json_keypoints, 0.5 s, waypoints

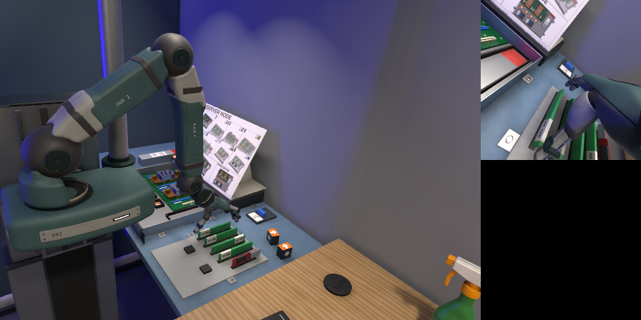R 49 448 892, -2 0 -100, 4 100 0, 96, tips 15 -29 114, 21 122 114, 4 123 114. Base. Camera 802 -87 1548, -71 58 -40, 60 80 9
{"arm": {"points": [52.0, 447.7, 1012.1, 46.5, 390.2, 892.0, 51.7, 506.1, 892.3], "thumb": [15.2, -29.1, 113.6], "index": [21.0, 122.0, 113.5], "middle": [3.9, 122.8, 114.4]}, "base": [0.0, 0.0, 0.000]}

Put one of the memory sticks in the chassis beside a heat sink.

{"arm": {"points": [51.4, 446.6, 998.5, 46.1, 389.2, 878.3, 51.4, 505.1, 878.7], "thumb": [15.2, -29.4, 113.4], "index": [20.9, 121.8, 113.7], "middle": [4.0, 122.4, 114.5]}}
